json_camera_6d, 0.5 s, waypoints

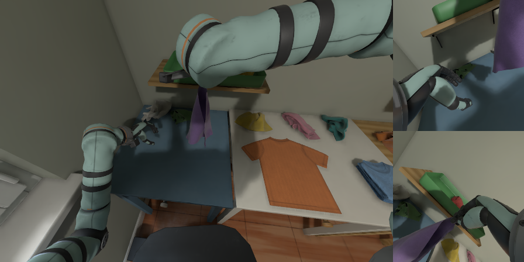R 22 -140 387, 4 35 94, 11 -93 34, 0, tips 11 48 99, 18 37 103, 3 44 105. L -178 24 547, 42 48 77, -5 86 -51, 43, tips 13 -12 104, 18 -67 105, 4 -67 105. Base. Head -3 41. Camera 1346, 1 -65 -76
{"right": {"position": [0.022, -0.140, 0.387], "rotation": [-0.993, -0.093, 0.078, 0.114, -0.932, 0.344], "gripper": 0.000, "thumb": [0.011, 0.048, 0.099], "index": [0.018, 0.037, 0.103], "middle": [0.003, 0.044, 0.105]}, "left": {"position": [-0.178, 0.024, 0.547], "rotation": [0.904, -0.178, -0.389, -0.052, 0.857, -0.513], "gripper": 0.043, "thumb": [0.013, -0.012, 0.104], "index": [0.018, -0.067, 0.105], "middle": [0.004, -0.067, 0.105]}, "base": [0.000, 0.000, 0.000], "head": [-0.049, 0.719]}

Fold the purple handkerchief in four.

{"right": {"position": [0.009, -0.151, 0.396], "rotation": [-0.969, -0.189, 0.160, 0.233, -0.916, 0.325], "gripper": 0.000, "thumb": [0.014, 0.049, 0.099], "index": [0.017, 0.035, 0.102], "middle": [0.003, 0.040, 0.103]}, "left": {"position": [-0.178, 0.029, 0.543], "rotation": [0.792, -0.399, -0.462, 0.092, 0.826, -0.556], "gripper": 0.043, "thumb": [0.013, -0.012, 0.104], "index": [0.018, -0.068, 0.105], "middle": [0.004, -0.067, 0.105]}, "base": [0.000, 0.000, 0.000], "head": [-0.049, 0.719]}
